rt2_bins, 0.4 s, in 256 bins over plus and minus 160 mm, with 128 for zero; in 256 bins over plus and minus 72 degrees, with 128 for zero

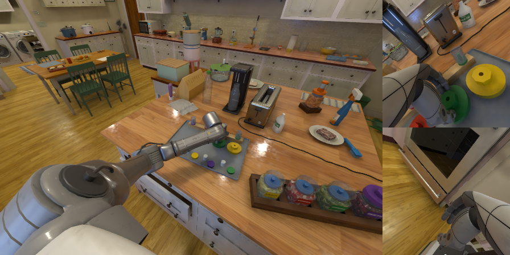R -20 -318 472, 0 0 -100, -93 -37 0, 30, tips 15 28 134, 25 74 135, 6 74 135, -11 74 131. L 758 283 955, 0 0 -100, -100 -1 0, 45, tips 14 -20 133, 25 -81 135, 7 -81 135, -11 -43 71. Base. Head 35 40. Camera 124 49 1599, 63 44 -65, 57 -82 0

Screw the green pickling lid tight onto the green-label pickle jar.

0 128 128 128 128 128 128 182 128 128 128 128 128 128 128 128 128 128 128 128 128 128 128 128 128 128 164 129 125 128 128 131 128 128 131 128 128 128 128 128 128 128 128 128
